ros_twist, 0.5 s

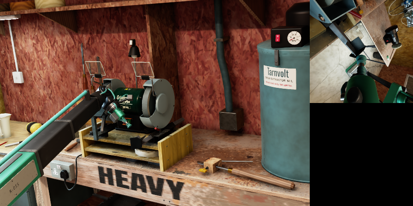R 900 255 420, 13 -70 -71, -21 -72 67, 40. Camera -260 -1115 974, 67 70 -25, 70 -71 -9

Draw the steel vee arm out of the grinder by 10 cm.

twist: {linear: {x: 0.020, y: -0.024, z: -0.041}, angular: {x: 0.00, y: 0.00, z: 0.00}}
gripper: {position: 0.040}
